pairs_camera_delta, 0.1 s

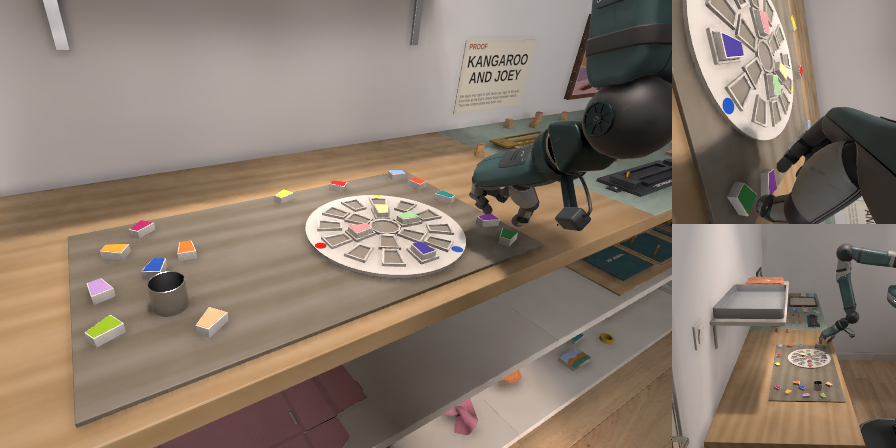R 244 -16 597, 31 55 78, -74 -37 56, 17, tips 15 24 124, 15 69 125, 6 43 74. Base. Camera 318, 4 -88 -48

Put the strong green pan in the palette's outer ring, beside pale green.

position x=+22 y=+17 z=+1 rotation rx=+6.8 ry=+0.1 rz=-6.9 grip=-1 thumb thumb_x=+0 thumb_y=+0 thumb_z=+0 index index_x=+0 index_y=+0 index_z=+0 middle middle_x=+0 middle_y=+0 middle_z=+0 | base forward=+0 left=+0 turn_left=+0.0
